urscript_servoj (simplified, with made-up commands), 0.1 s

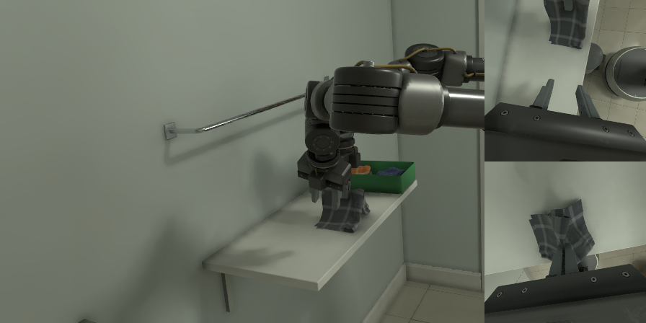R joints 102 -13 -113 51 -77 25 154, 598 23 900, 0 0 -100, 1 -100 0, 3. L joints 110 50 -109 110 -53 10 62, 552 237 955, 23 -42 -88, -97 0 -26, 43. Torso joints 664. Base. Camera 41 1253 1339, 57 -79 -23, -82 -56 -12
right: servoj([1.7792, -0.2311, -1.9724, 0.8909, -1.3434, 0.4377, 2.6906])
right: rq_move(249)
left: servoj([1.9115, 0.8661, -1.8946, 1.9268, -0.9304, 0.1707, 1.0742])
left: rq_move(155)
set_torso([0.664])
set_base([0.000, 0.000, 0.0000])

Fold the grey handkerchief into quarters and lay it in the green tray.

right: servoj([1.8056, -0.2345, -1.9830, 0.8866, -1.3487, 0.4691, 2.6817])
right: rq_move(255)
set_base([0.000, 0.000, 0.0004])
